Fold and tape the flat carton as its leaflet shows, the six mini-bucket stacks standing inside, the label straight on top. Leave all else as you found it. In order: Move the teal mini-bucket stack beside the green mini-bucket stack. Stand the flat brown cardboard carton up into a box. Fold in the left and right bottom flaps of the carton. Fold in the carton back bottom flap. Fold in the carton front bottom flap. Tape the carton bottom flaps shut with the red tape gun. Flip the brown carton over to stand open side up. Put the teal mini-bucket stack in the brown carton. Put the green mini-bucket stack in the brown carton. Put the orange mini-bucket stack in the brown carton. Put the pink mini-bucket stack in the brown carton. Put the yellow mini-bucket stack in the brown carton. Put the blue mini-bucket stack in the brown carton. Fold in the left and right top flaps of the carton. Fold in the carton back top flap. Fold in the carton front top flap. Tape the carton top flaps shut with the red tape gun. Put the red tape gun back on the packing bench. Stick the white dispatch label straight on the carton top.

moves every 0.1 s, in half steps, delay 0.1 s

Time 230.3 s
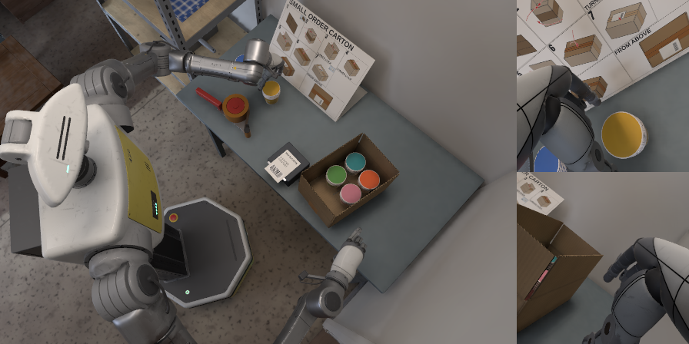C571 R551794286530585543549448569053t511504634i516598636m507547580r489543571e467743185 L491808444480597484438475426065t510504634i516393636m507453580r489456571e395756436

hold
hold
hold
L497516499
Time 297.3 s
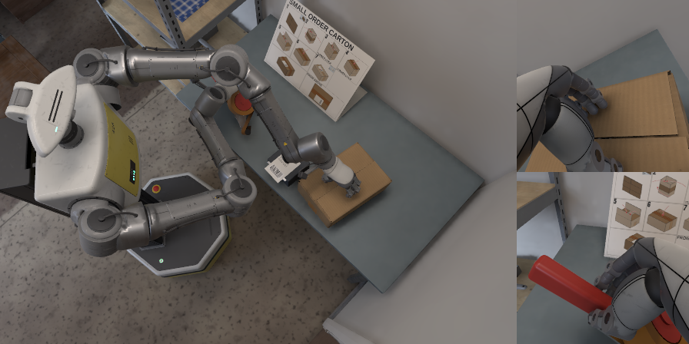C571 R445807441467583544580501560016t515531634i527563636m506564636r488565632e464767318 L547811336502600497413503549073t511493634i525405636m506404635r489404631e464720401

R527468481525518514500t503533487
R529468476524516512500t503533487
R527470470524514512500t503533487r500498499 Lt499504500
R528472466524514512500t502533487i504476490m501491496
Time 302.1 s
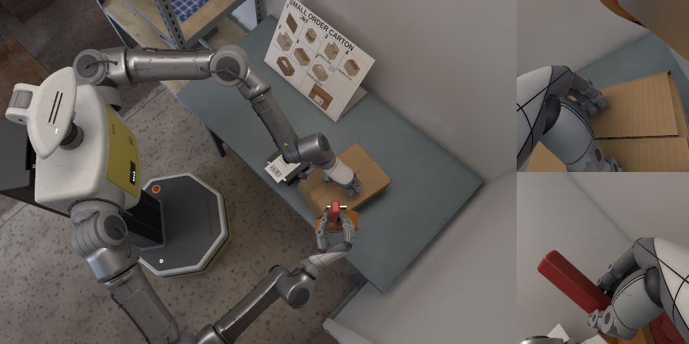C571 R538756300508507599598483493016t515530634i523563636m506562634r489560630e430763210 L547811336502600498413503549073t511494634i525405636m506404635r489404631e464719401

R560484516t500534487i497479491 Lt500498500
R531490509t501535487i495482492r500495498
Rt501534487i497480491r500495498
Rt501534487
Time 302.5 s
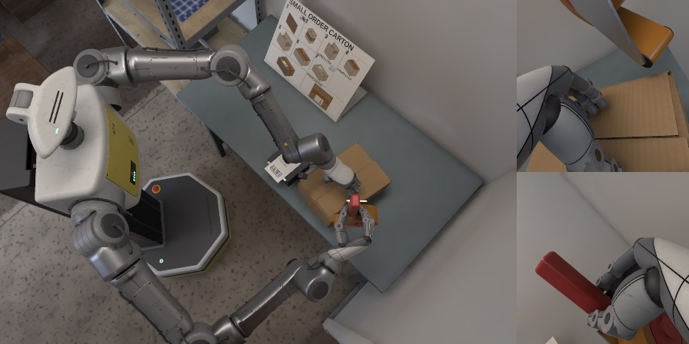C571 R549754303510507599598483491016t515530634i525562636m506562634r489561630e441760216 L547811336502600498413503549073t511494634i525405636m506404635r489404631e464719401

Rt501534487 Lt500498500m501499501
Rt501534487i496481492
Rt501534487
R500496504499500498500t501534487 Lt500498500
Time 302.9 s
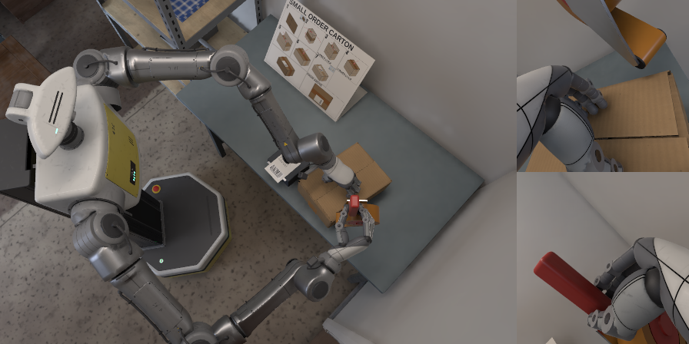C571 R549753303511507599598483491016t515529634i527562636m506562634r489561631e441760216 L547811336502600498413503549073t511494634i525405636m507404635r489404631e464719401

R498496505t501535487m499494497
Rt501535487i494482492
Rt501535487
Rt501535487i495481492
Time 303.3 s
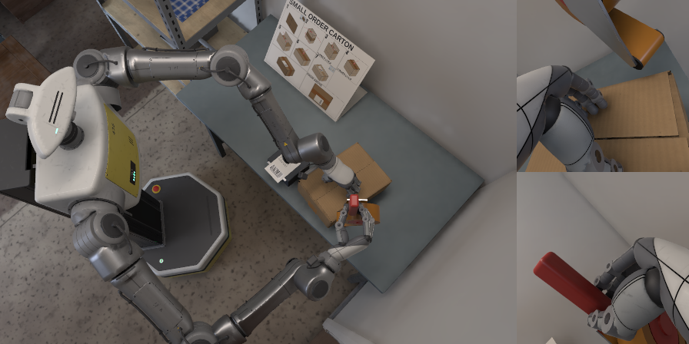C571 R549753304511507599598483491016t515530634i526562636m506562634r489561631e441760217 L547811336502600498413503549074t511494634i525405636m507404635r489404631e464719401

Rt501534487i497479491r500495498 Lt500497500
Rt501534487m500495498
R494498502t501534487 L491514504 B501499501
R493498503t502535487i495481491 L488514502 B502498501
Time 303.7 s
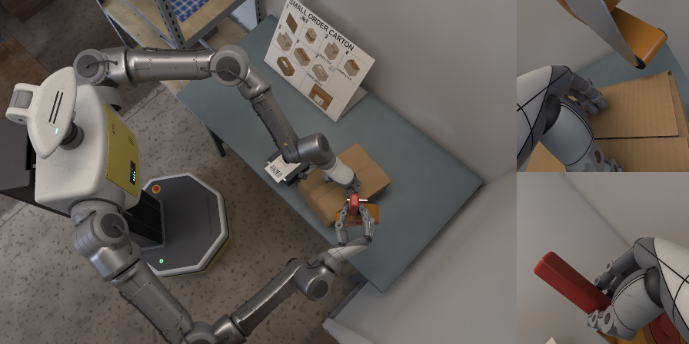C571 R549753304511507599598483491016t515529634i527562636m506562634r489561631e441760217 L547811336502600498413503549073t511494634i525405636m507404635r489404631e464720401

R490498502t502535487 L485514501 B503497501
R487498501t502534487 L484514502498502501500 B505497502
R484496502500502500500t502534487i495480491 L481514501m500500501 B506496503
R484496502t502535487 L479514502 B506495503
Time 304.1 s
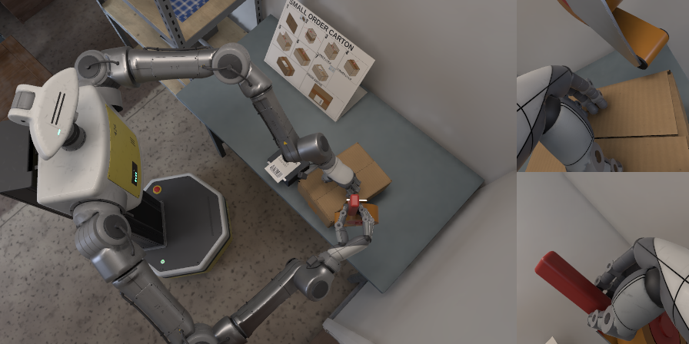C571 R549753304510507599598483491016t515530634i526562636m506562634r489561631e442761215 L547811336502600498413503549073t511493634i525405636m507404635r489404631e465719403

R480498503t502535487 L477514502500502500500 B507494503
R477498502t502534487i499478490 L475514501m499500500 B509493504
R475498501501502497500t502534487i500477490 L473514502498502501500m500501500 B510493505
R475498501t501534487 L471514503 B510492505
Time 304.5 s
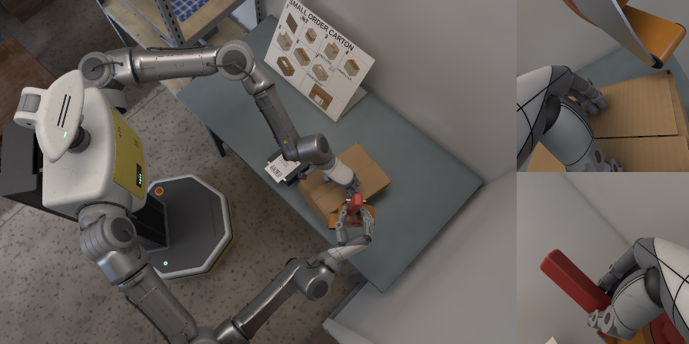C571 R549753304510507599598483491017t515530634i524563636m505562634r489559630e443763213 L547811336502600498413503549073t511493634i525405636m506404636r489404631e468719405

R472496504500502500500t501534487i496479491 L470514505498502501500m500501500 B510492505
R469494503t502535487i493483492r500493497 L469514503t500498501 B511491505
R467498502500502500500t502535487 L467514502498502501500 B512490506
R468498501t502535486i495481491 L467514502e499516520 B513490506
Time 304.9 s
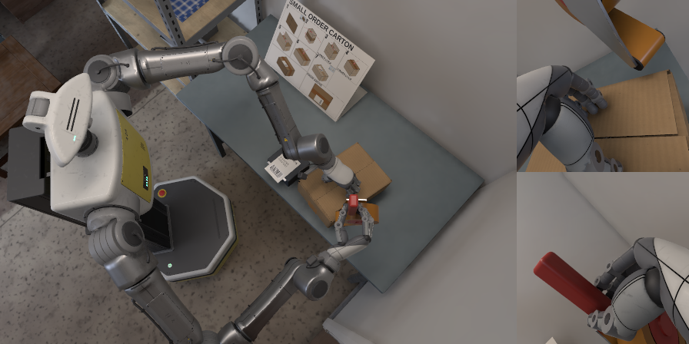C571 R548753304511507599598483491017t515529634i525562636m505562634r489560630e445767210 L546811336502600498413503549073t511493634i525405636m506403635r489404631e471719409

R468498501499502498500t502535487i497479491r500496498 L465514503497502499500m500502500e498512522 B513490506
R467498502499502498500t502535487r500496498 L465514503497502499500t500499500e498516522 B513490506
R465496503t502535487 L463514504498502501500e499522524 B513490506
R465498503502502499500t502534487i495480491 L463514504498502501500e497526525 B513490506
